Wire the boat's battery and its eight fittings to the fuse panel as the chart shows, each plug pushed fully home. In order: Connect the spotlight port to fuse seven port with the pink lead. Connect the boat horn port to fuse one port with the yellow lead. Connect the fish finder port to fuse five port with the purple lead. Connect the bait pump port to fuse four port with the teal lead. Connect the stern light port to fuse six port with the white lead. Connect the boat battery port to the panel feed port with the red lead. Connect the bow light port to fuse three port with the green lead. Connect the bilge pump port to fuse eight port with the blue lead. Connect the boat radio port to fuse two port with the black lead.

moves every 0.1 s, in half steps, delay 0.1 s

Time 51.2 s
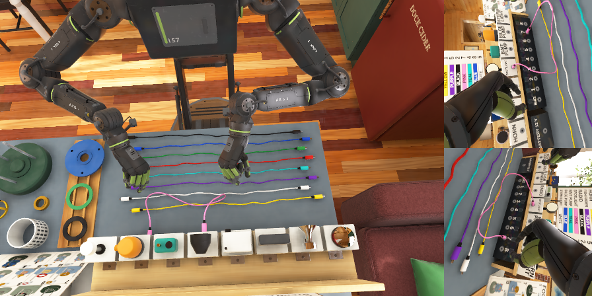C568 R421712304470568433591499459013t515527624i515566625m506543574r490540566l478539559e350675387 L509702307545569443577503564012t515472624i516434625m506456574r490460566l479461559e575681375

R492506492500524500500 L586526499498464500500
R492510486500526500500 L586526493500462500500
R493512484498526500500 L586524489498462500500
R493512482498524500500 L588524487498464500500
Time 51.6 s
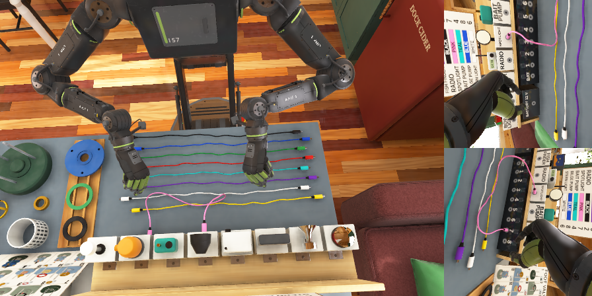C568 R419714302458568439582498442013t515527624i515566625m506543574r490540566l478539559e354682385 L528708307558569457556504583012t515472624i516434625m506456574r490460566l479461559e580682383

R493510480498524500500 L586524489498464500500e513492516
R495512480498526500500 L586522489498464500500
R495512482498526500500 L584524487498464500500
R495514482498526500500 L580524487498466498500
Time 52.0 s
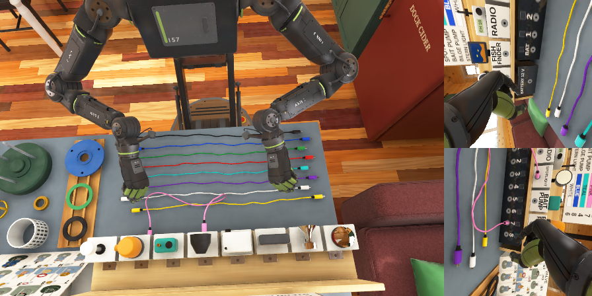C568 R417717298448567447569497428013t515527624i515566625m506543574r490540566l478539559e362688383 L548714305568569474531505595012t515472624i516434625m506456574r490460566l479461559e583681387

R495514482498526498500 L574522488498468498500
R495518484498528498500 L562526492498472500500
R496524486498530500500 L548528492498478500500
R498528488498534500500 L534528493498484500500
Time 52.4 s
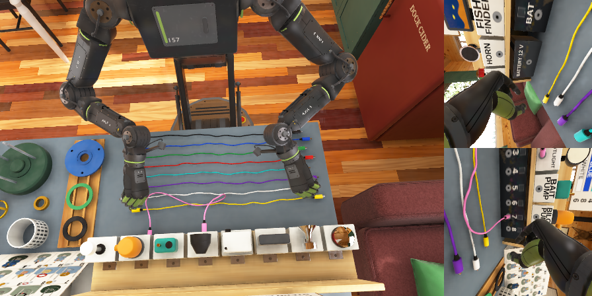C568 R415721294438567459552496415013t515527624i515566625m506543574r490540566l478539559e370695380 L564720303572568489509506599012t515472624i516434625m506456574r490460566l479461559e583682388

R500532490498536500500 L524532495500488500500
R500534490498536498500 L518534495500490500500
R500534490498534498500 L516532495498490500500
R498528492498532500500 L514528496498492500500
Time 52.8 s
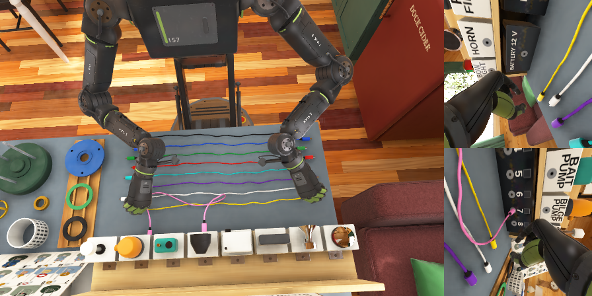C568 R415729292430567476527494404013t515527624i515566625m506543574r490540566l478539559e383701377 L569728301573568496499507600012t515472624i516434625m506456574r490460566l479461559e581685388

R498524494498528500500 L512524496500494500500e492504492
R500518496498520500500 L508516498500494500500
R500512498500514500500 L504510498
L502504500
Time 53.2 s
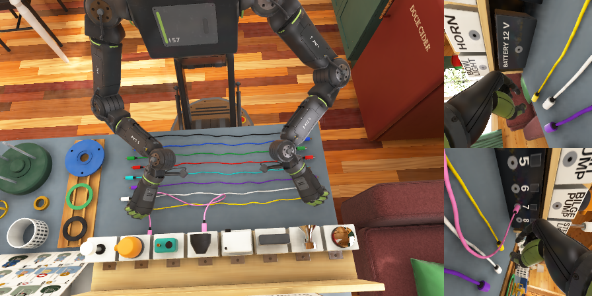C568 R415734291427567489509493401013t515527624i515566625m506543574r490540566l478539559e393703374 L572733300573569500494507600012t515472624i516434625m506456574r490460566l479461559e579686387

R498500502
hold
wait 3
R496498500
R494500500 L496496502
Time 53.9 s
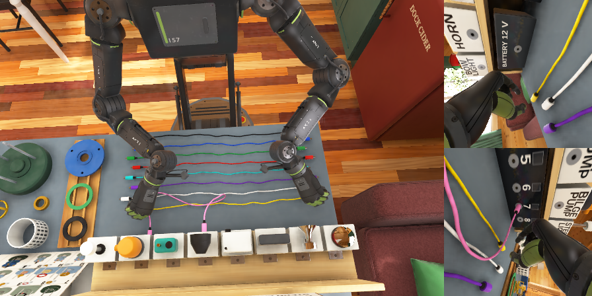C568 R415735291426567490507494400013t515527624i515566625m506543574r490540566l478539559e394704373 L572733300573569500494507600012t515472624i516434625m506456574r490460566l479461559e579686387

hold
R498498502
hold
hold
R500508502e498498496 L500508502
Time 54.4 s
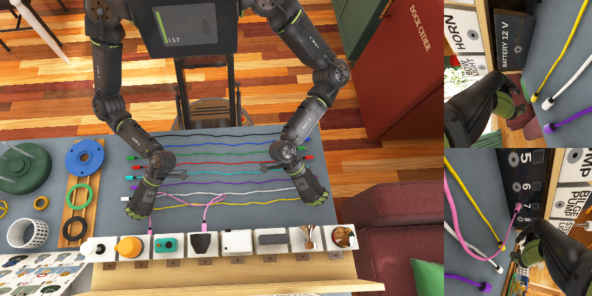C568 R414735291426567490507494400013t515527624i515566625m506543574r490540566l478539559e394703373 L572733300573569500494507600012t515472624i516434625m506456574r490460566l479461559e579687387

R502520504 L498520502
R502528504500502498500 L498530502
R502534502 L498532502
R500530502500500500500 L498528502
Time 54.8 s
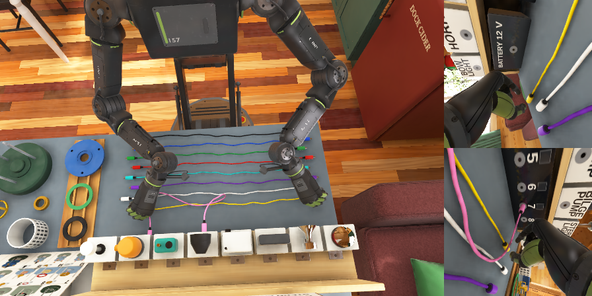C568 R415739291427568491506494400013t515527624i515566625m506543574r490540566l478539559e395704374 L572738300573569500494507600012t515472624i516434625m506456574r490460566l479461559e577688387

R500522502 L498520504500502500500
R500512502 L498512502
R498508502 L500508502
hold
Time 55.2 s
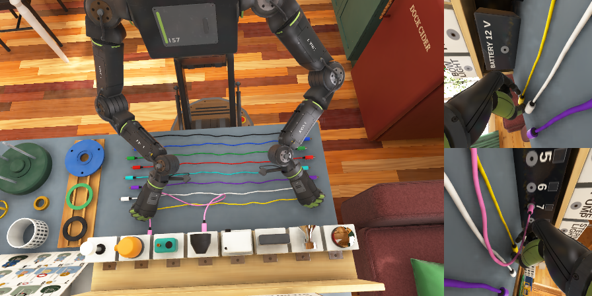C568 R415744291427567491506494400012t513528624i515566625m506543574r490540566l478539559e396705374 L572743300573569499495507600012t514472624i516434625m506456574r490460566l479461559e576690387

Rt504500501
Lt503500501
Rt504505499i501495499m500500499r500500499l500500499
Rt504500500i500500501m500500501r500500501l501500500 Lt504500501
Rm500500501r500500501
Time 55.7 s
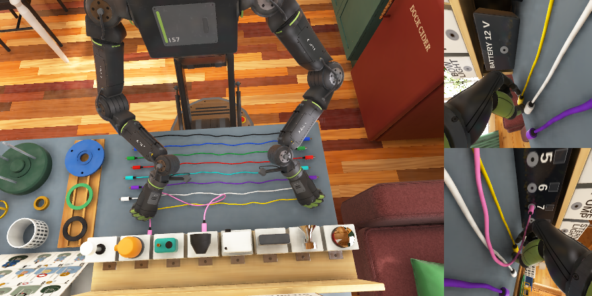C568 R415745291427567491506494400010t512529624i516564625m506543573r490540565l478539559e396705374 L572743300573569499495507600012t513472624i516434625m506456574r490460566l479461559e576690387

Rt505499501m500500501l500500501 L500500502t505500501
R496502502t503503501i500495500 Lt503494500i500509501
Rt503504501 Li500510501
Rt503505500i501493499 Lt502493499i500505500
